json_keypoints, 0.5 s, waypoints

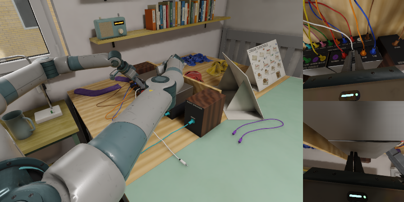R 941 113 175, 49 68 -55, -81 58 0, 4. L 827 181 129, 54 -20 -82, 34 94 0, 10. Base. Camera 98 -420 595, 69 50 -53, 56 -83 -7
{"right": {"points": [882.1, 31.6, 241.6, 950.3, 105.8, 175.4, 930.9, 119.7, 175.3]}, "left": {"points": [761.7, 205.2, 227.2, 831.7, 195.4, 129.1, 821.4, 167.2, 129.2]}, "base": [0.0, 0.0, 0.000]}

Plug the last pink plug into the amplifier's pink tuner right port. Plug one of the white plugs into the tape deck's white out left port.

{"right": {"points": [881.6, 33.0, 225.2, 949.0, 104.6, 155.1, 927.0, 120.2, 155.2]}, "left": {"points": [760.0, 206.2, 224.0, 832.5, 203.4, 125.8, 817.0, 161.2, 125.9]}, "base": [-0.2, 0.0, 0.000]}
